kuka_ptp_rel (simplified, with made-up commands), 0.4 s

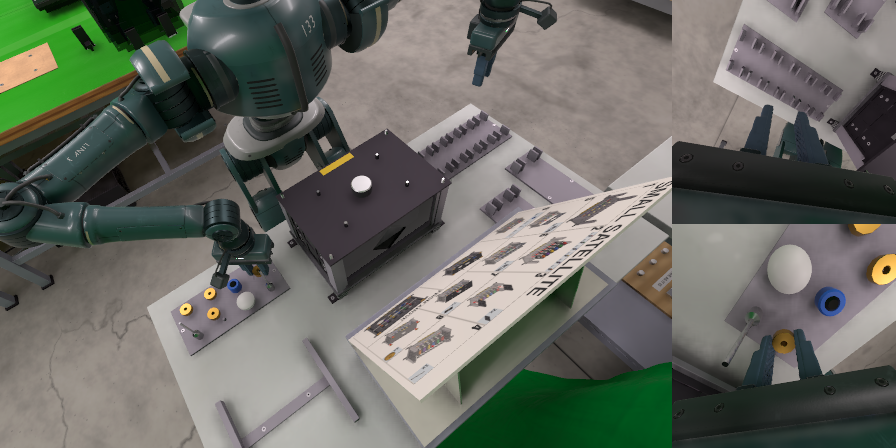R joints 100 71 -123 135 -105 71 -77, 300 -265 40, 0 1 -100, -60 -80 -1, 24. L joints 144 83 -125 125 -74 102 60, 320 352 237, 0 0 -100, 31 -95 0, 27. Torso joints 364. Base. Camera 731 -255 763, -49 23 -84, 57 81 -11

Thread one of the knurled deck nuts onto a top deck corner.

R: PTP_REL {A1 14.13, A2 1.29, A3 7.91, A4 2.34, A5 18.22, A6 12.22, A7 -2.80}
R: GRIP(0.4)
L: PTP_REL {A1 -0.04, A2 -0.02, A3 -0.02, A4 -0.05, A5 -0.02, A6 -0.03, A7 -0.04}
